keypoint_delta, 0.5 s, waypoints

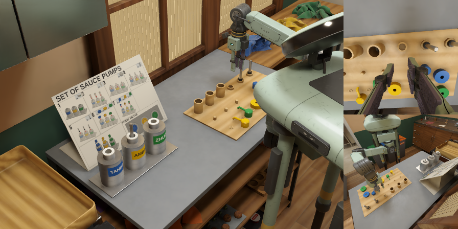R 265 901 1557, 0 100 -1, 73 1 68, 28. Base. Camera 1042, -2 60 80, 100 3 0

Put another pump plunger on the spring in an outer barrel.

R540516577500501505502500502 B500500500
